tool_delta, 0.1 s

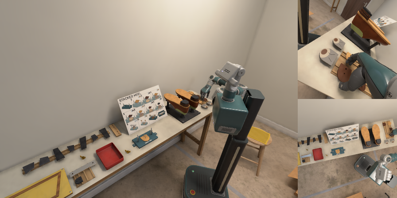R 610 904 1470, 1 100 -1, -79 0 -61, 67, tips 15 6 125, 24 88 126, 6 88 125, -10 40 66, -22 39 60. Base. Camera 937, 1 53 85, 100 -1 0

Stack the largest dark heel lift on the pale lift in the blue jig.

R499500511500500500501t500501500i500500500m500501500l500500500 B500500500
